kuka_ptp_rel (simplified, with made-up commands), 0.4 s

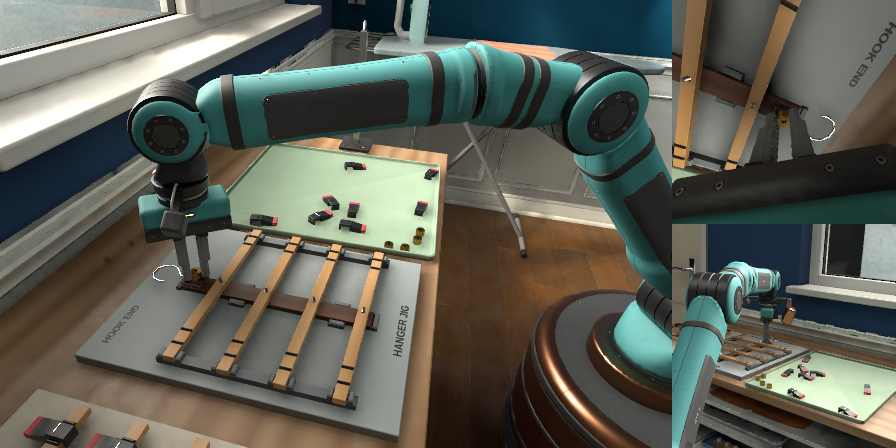R joints -17 39 57 0 84 77, 983 284 50, 0 0 -100, 87 50 0, 14. Base. Camera 738 764 467, 7 -83 -55, -99 -12 4

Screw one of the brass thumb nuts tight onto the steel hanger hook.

PTP_REL {A1 0.03, A2 -0.09, A3 0.16, A4 -0.03, A5 -0.23, A6 17.59}
GRIP(9.4)
